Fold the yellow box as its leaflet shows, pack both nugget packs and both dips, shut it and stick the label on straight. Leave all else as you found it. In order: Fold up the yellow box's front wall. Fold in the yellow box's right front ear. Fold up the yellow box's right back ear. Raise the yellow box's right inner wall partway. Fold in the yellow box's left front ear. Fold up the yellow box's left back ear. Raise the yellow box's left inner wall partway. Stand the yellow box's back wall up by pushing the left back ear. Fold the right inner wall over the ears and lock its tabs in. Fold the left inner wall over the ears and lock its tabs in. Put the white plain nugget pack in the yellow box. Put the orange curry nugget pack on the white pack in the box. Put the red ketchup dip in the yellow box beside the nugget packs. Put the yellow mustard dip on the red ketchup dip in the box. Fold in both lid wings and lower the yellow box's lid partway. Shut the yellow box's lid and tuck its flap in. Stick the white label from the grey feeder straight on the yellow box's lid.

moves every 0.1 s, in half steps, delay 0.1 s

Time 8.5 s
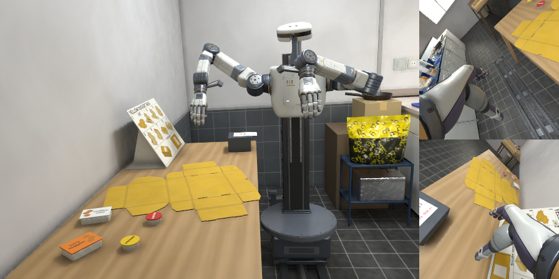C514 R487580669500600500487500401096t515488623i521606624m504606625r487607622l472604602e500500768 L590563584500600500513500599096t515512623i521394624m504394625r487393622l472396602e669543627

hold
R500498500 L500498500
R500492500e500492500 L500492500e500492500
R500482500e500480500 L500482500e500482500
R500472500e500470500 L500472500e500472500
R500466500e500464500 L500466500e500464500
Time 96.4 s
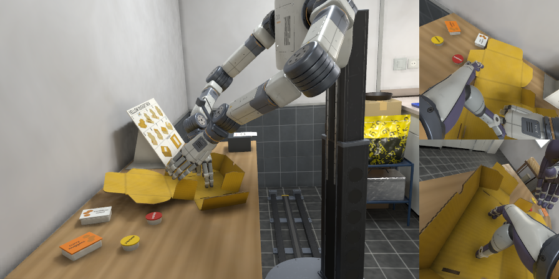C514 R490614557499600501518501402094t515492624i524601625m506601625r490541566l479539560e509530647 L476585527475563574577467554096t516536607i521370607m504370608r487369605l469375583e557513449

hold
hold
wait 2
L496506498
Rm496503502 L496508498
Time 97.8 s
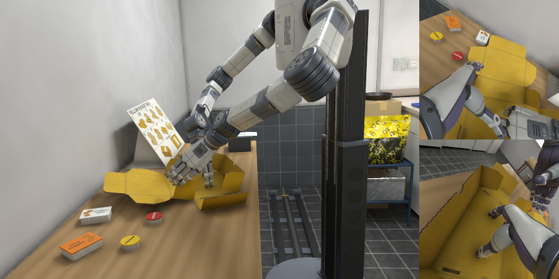C514 R489614557499600501518501402094t515492624i524601625m506601625r490541566l479539560e509530647 L477592527475563574577466555096t516536607i521370607m504370608r487369605l469375583e558518451

L514540503e511520511
L525520506
L529508507500500500500
L529504505498500500500
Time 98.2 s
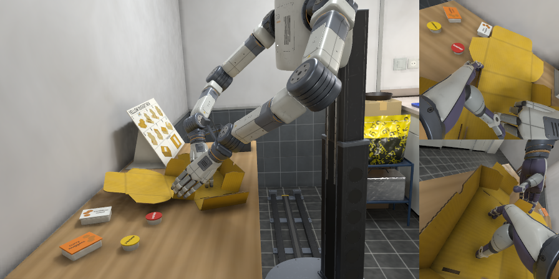C514 R489614557499600501518501402094t515492624i524601625m506601625r490541566l479539560e509529647 L480600528475563574577466555096t516536607i521369607m504369608r487369605l469375583e560523454

L529502505498502502500i498503501
L531500507498502502500i496505503m500501501
L533500507498502502500
L533502507498502502500i494507505
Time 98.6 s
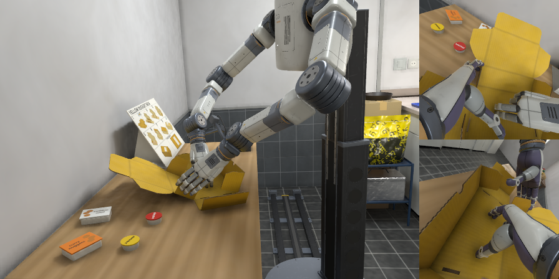C514 R489614557499600501518501402094t515492624i524601625m506601625r490541566l479539560e509529647 L486599529474564572579471554096t516536607i526366604m504369608r487369605l469375583e566524453

L522506504i493508505
Rm496503502 Li492508505m500501500
Li492509506
Li491509506
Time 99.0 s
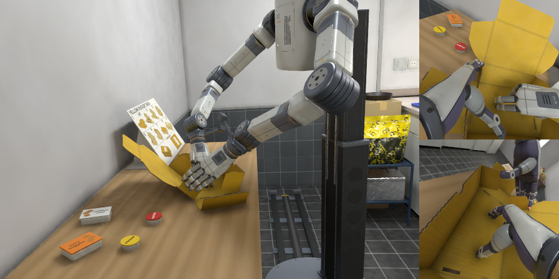C514 R490614557499600501518501402094t515492624i524601625m506601625r490541566l479539560e509529647 L490598530473565571580475554096t516536607i527368605m504370608r487369605l469375583e569525452

Li490509506
Lm500499500
Li489509505
L514512503502500496500i489509505
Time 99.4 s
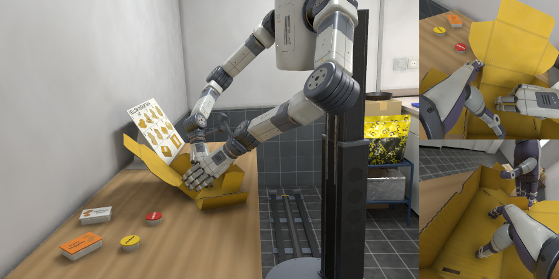C514 R489614557499600501518501402094t515492624i524601625m506601625r490541566l479539560e509529647 L490598530472565571580475554096t516536607i526369606m504370608r487369605l469375583e569525452

L527512505498500500500i488510505e514504497
L539514508496502498500i487510505
L541516508494504497500
L543522508489504495500i488510505
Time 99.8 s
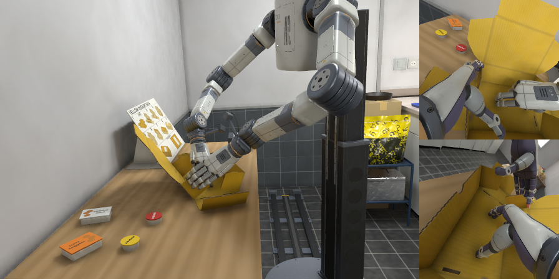C514 R490614557499600501518501402094t515492624i524601625m506601625r490541566l479539560e509529647 L494597531471566569582480554096t516536607i523370606m504369608r487369605l469375583e572526452

L541528508489504493500i488510505
L529526505493502491500i488510505
L514522503
Li488511506
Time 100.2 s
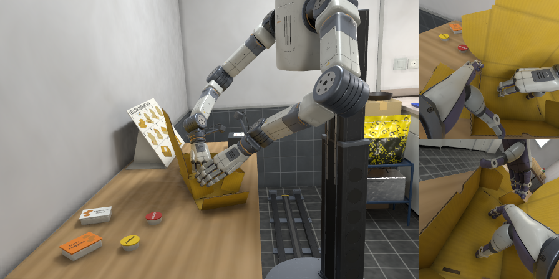C514 R490614557499600501518501402094t515492624i524601625m506602625r490541566l479539560e509529647 L501599533471572563584487553096t516536607i522369606m504369608r487369605l469375583e575528452

L502520498505500489500
L500520496
hold
hold
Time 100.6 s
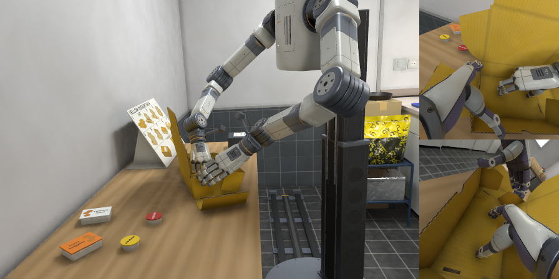C514 R490614557499600501518501402094t515492624i524601625m506602625r490541566l479539560e509529647 L502599533471572563584488553096t516536607i521370607m504369608r487369605l469375583e575528452

L503522494499506488500i488511505
R494526505 L505524493491512489500
L507524493485514489500i489511505
L507524493483514490500
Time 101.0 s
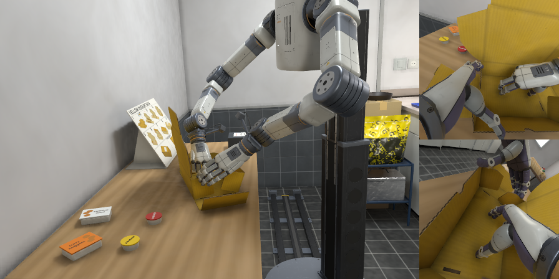C514 R490614557499600501518501402094t515492624i524601625m506602625r490541566l479539560e509529647 L502599533473575560586490550096t516536607i520370607m504369608r487369605l469375583e574527452

L506526495487510495500i491511505
L502528498492504503500i492511505e497508508
L500532498495500507500
L498532500495498507500i494510505
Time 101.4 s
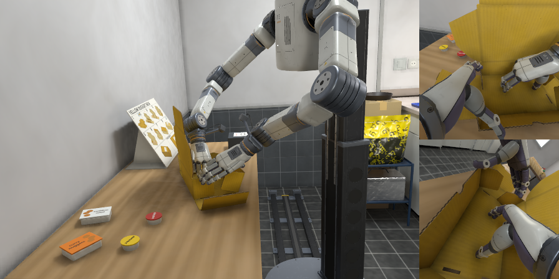C514 R490614557499600501518502402094t515492624i524601625m506602625r490541566l479539560e509529647 L504601532473581552589500545096t516536607i517371607m503369608r487369605l469375583e573527452

L496528504498492502500m501501500
L489522509502482496500t497499501i495509504
Rm497502502 L481520514501474494500t496498502i496508504m502501500
L479520516502472496500t495498502i496508504
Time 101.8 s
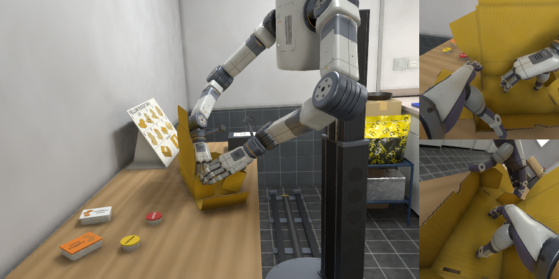C514 R490614557498600502518502402094t515492624i524601625m506601625r490541566l479539560e509529647 L504603533467581549587505549096t518538605i517372607m503370608r487369605l469375583e574531455

L481522514502472496500i497507504
L481522512502474496500t494497503i497506504e488534539
L483522510500482496500i498506504
L486522503498490498500i498506504
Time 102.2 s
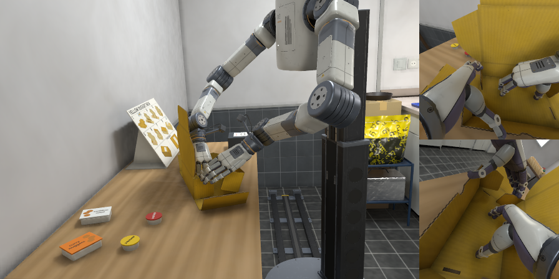C514 R490614557498600502518502402094t515492624i524601625m506601625r490541566l479539560e509529647 L501602536461580545577502563096t517538604i518372608m505370608r487369605l469375583e573537461

Rm498503502 Lt494496504i499506504
L490524497m499500500
hold
Li498506503
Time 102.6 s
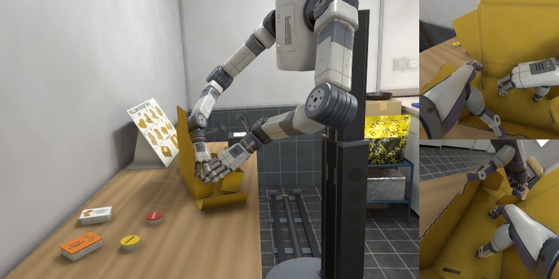C514 R490614557498600502518502402094t515492624i524601625m506601626r490541566l479539560e508529647 L501602537461581544576501565096t516538604i520371608m505370608r487369605l469375583e572537462

Lt494495505
L491518495502498496500t493495505
L493510493505502489500t493494505
L495506490509506485500i497506504
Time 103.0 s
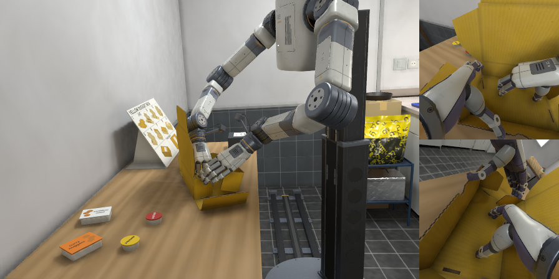C514 R490614557498600501518502402094t515492624i524601625m506601626r490541566l479539560e508529647 L501602537462581545576499565096t515537605i521370607m504370608r487369605l469375583e572537461

Rm497503501 L499502488512510483500
L505506485511516485500t498498502
L508510483507522489500t503502499i494508505
L510514481503526494500t505504497i493508505
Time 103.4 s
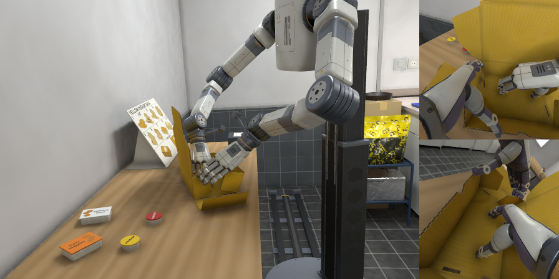C514 R489614557499600501518502402095t515492624i524601625m507602625r490541566l479539560e508529647 L502600536471580552580491559096t509532609i524369606m504370608r487369605l469375583e572532457

L510516481501528494500e499464470
Rm497502501 L510516479501528494500i492509505e497464472
L510516479503526494500t501501499e500468476
Rm496501502 L509520485500518500500e509488489
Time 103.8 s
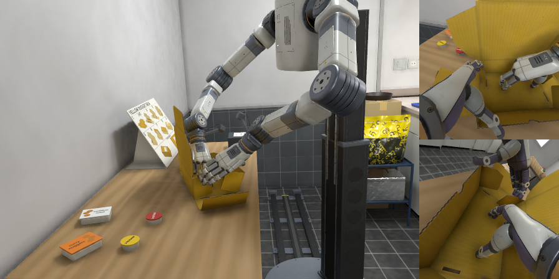C514 R489614557499600502518502402095t515492624i524601625m507602625r490541566l479539560e508529647 L504601532481581556590492543096t514536607i522369606m504370608r487369605l469375583e573526451

L505526491497508508500i493509506e516510502
L502526498497502506500i493509506
Li494509505
hold
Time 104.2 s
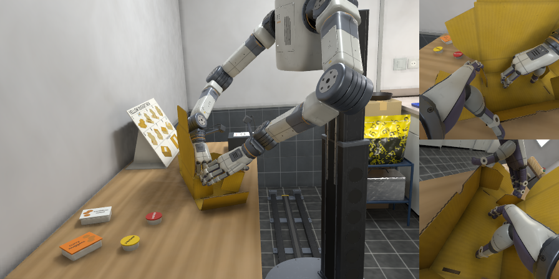C514 R490614557499600502518502402094t515492624i524601625m506601625r490541566l479539560e508529647 L506602531479581555593500536096t515536606i521370607m504370608r487369605l469375583e576526450

hold
hold
L496518496502500496500
L494518499500498498500
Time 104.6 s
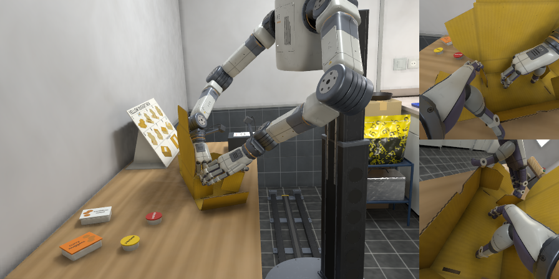C514 R490614557499600502518502402094t515492624i524601625m506601625r490541566l479539560e508529647 L506602531478581554593501536096t515536606i521370607m504370608r487369605l469375583e576526450

Rm497501503 L490518503502490498500
L485516510502480496500i495508504
L481516516502472496500
Rm497502502 L480518518500470496500t499499501i496507504
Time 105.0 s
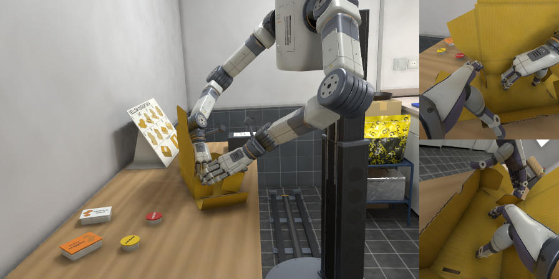C514 R490614557499600502518502402094t515492624i524601625m506601626r490541566l479539560e508529647 L505603532472581552591504542096t516537605i520372608m504370608r487369605l469375583e577529453

L479518516500472496500
L481520512500476498500i497505503
L483520512500476498500t497498502e490530537
L485520510500478498500t496498501
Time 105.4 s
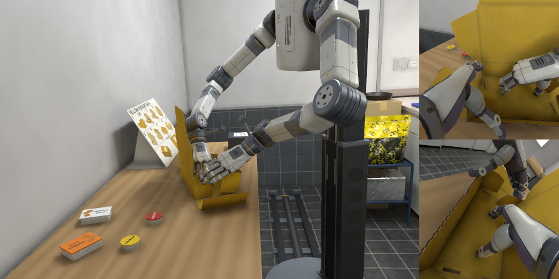C514 R490614557499600501518502402094t515492624i524601625m506601626r490541566l479539560e508529647 L502602535463581547582504558096t517537605i520372608m504370608r487369605l469375583e576536459

L487522507i497505503
Li497504503
L494522503498496498500t497498502
Rm497502501 Li497504503
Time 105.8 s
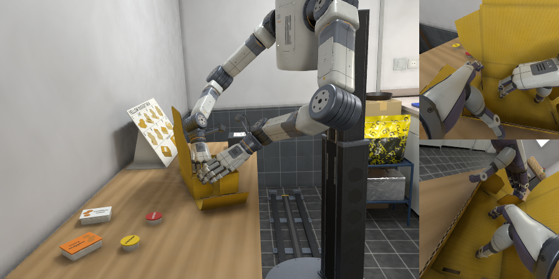C514 R490614557498600501518502402094t515492624i524601625m506601626r490541566l479539560e508529647 L500602536460580544576503564096t516537605i520371608m504370608r487369605l469375583e575538462

Rm497503501
L494522501i498505503
R495526507t500505500i500495500m498498501
Rt500513500i500487500m500488500 L492522505498490500500
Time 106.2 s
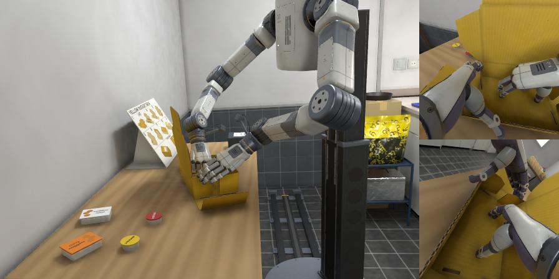C514 R490614557499600502518502402094t515492624i524601625m506601625r490541566l479539560e509529647 L500602536460581543576503565096t516536606i520370607m504370608r487369605l469375583e575539463

Rt500512500i500487500 L491522509498482500500t496498501
R495508509t500511500i500487500m500486501 L491522511498484500500i497505502
R495488515t500513500i500485501m500486501
R494456519t500513500i500486500m500487501
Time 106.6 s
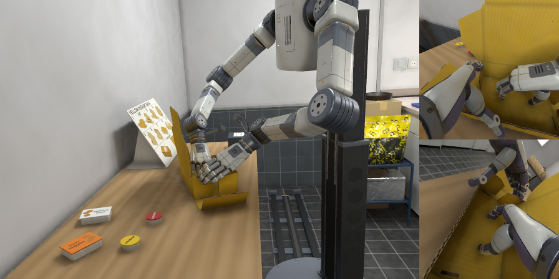C514 R490614557499600503518503402071t515506624i524589625m507595624r490541566l479539560e508529647 L499602537457581541572502570096t516536606i522370607m504370608r487369605l469375583e575541466

R494422523t500511500i500488500m500488500
R491408531t500509500i500489500m500488500 Lt499499501i495508505
R492414539t500509500i500495500m500488500 Lt500499501i495508505
R488428557494500497500t500502500i500496500m500493500 Li494509505
